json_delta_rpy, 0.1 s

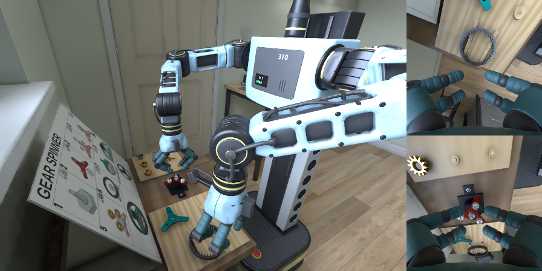R 475 0 54, 0 16 -99, -99 13 2, 27, tips 19 -22 109, 19 22 109, -19 21 109, -19 -21 109. L 481 276 86, 1 1 -100, -91 -41 -1, 29, tips 19 23 109, 19 -23 109, -19 -22 109, -19 23 109. Base. Camera 650 480 449, -44 -77 -46, -88 48 3

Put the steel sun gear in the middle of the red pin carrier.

{"right": {"position": {"x": 3.8, "y": -20.4, "z": -1.7}, "rotation": {"roll": 0.0, "pitch": -0.1, "yaw": -3.3}}}
